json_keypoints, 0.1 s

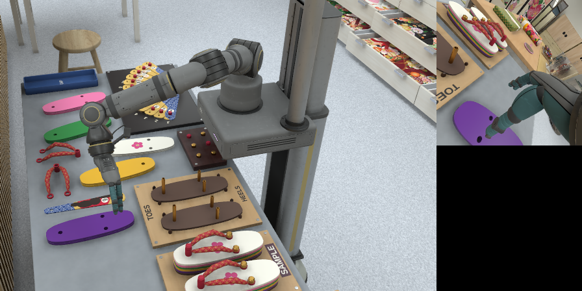R 512 302 102, 0 2 -100, -5 100 2, 81, tips 13 -11 103, 18 86 105, 3 90 105. Base. Camera 596 1275 984, -28 -75 -60, -95 31 5
{"arm": {"points": [512.7, 300.4, 222.3, 515.1, 252.2, 101.5, 509.8, 352.6, 103.2], "thumb": [12.7, -10.6, 103.2], "index": [17.5, 86.0, 105.2], "middle": [3.3, 89.7, 105.1]}, "base": [0.0, 0.0, 0.000]}

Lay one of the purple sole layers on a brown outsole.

{"arm": {"points": [513.1, 300.9, 221.9, 515.7, 252.7, 101.1, 510.3, 353.1, 102.8], "thumb": [12.7, -10.6, 103.4], "index": [17.6, 89.0, 104.1], "middle": [3.3, 89.9, 105.0]}, "base": [43.0, -14.1, 0.000]}
